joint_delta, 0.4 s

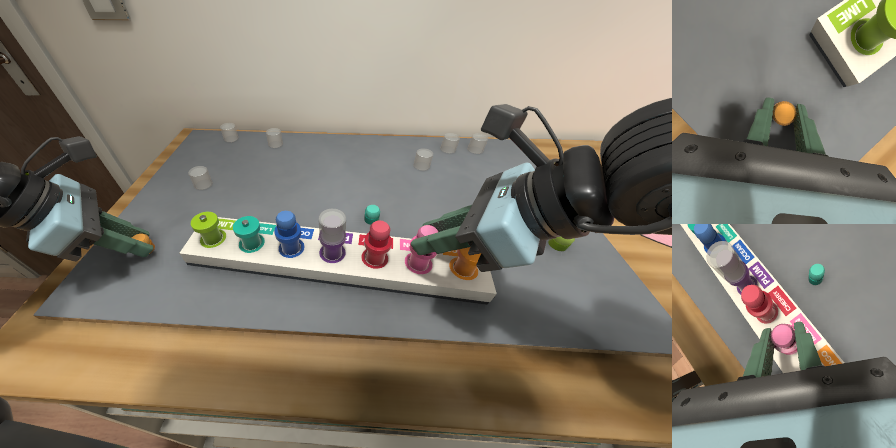R joints 118 46 -73 125 -94 64 15, 470 -61 100, 27 59 -76, 91 -42 0, 26. L joints 97 91 -62 124 -81 62 -14, 445 369 32, 35 -35 -87, -72 -70 0, 25. Torso joints 326. Base. Head 10 46. Camera 216 14 368, 69 12 -72, 17 -98 0

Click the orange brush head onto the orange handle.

R499490490491504514499476 L506495509497505513503475 B500500500 E500499
